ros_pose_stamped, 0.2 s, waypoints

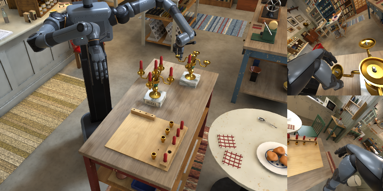R 607 -25 424, 0 0 -100, 100 0 0, 96, tips 17 -13 122, 29 106 123, 6 107 125, -18 107 121. L 269 599 219, -3 6 -100, 99 -12 -3, 59, tips 17 -9 124, 27 -84 125, 6 -84 125, -13 -40 67. Base. Camera 1796 -167 1205, -74 24 -63, 30 95 0
right_pose: {position: {x: 0.6068, y: -0.0251, z: 0.4240}, orientation: {x: -0.707, y: -0.707, z: 0.000, w: 0.000}}
right_gripper: {position: 0.0960}
right_thumb: {thumb_x: 0.0169, thumb_y: -0.0127, thumb_z: 0.1219}
right_index: {index_x: 0.0291, index_y: 0.1060, index_z: 0.1235}
right_middle: {middle_x: 0.0056, middle_y: 0.1070, middle_z: 0.1246}
right_ring: {ring_x: -0.0180, ring_y: 0.1068, ring_z: 0.1211}
left_pose: {position: {x: 0.2686, y: 0.5991, z: 0.2188}, orientation: {x: -0.749, y: -0.662, z: -0.010, w: 0.030}}
left_gripper: {position: 0.0590}
left_thumb: {thumb_x: 0.0167, thumb_y: -0.0086, thumb_z: 0.1235}
left_index: {index_x: 0.0269, index_y: -0.0838, index_z: 0.1248}
left_middle: {middle_x: 0.0056, middle_y: -0.0845, middle_z: 0.1248}
left_ring: {ring_x: -0.0131, ring_y: -0.0401, ring_z: 0.0666}
base: {forward: 0.0000, left: 0.0000, turn_left: 0.000}

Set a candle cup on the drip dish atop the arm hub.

right_pose: {position: {x: 0.6069, y: -0.0251, z: 0.4240}, orientation: {x: -0.707, y: -0.707, z: 0.000, w: 0.000}}
right_thumb: {thumb_x: 0.0168, thumb_y: -0.0127, thumb_z: 0.1219}
left_pose: {position: {x: 0.2696, y: 0.6001, z: 0.2336}, orientation: {x: -0.751, y: -0.660, z: -0.010, w: 0.030}}
left_gripper: {position: 0.0596}
left_thumb: {thumb_x: 0.0168, thumb_y: -0.0087, thumb_z: 0.1235}
left_index: {index_x: 0.0274, index_y: -0.0840, index_z: 0.1248}
left_middle: {middle_x: 0.0056, middle_y: -0.0847, middle_z: 0.1248}
left_ring: {ring_x: -0.0133, ring_y: -0.0407, ring_z: 0.0663}
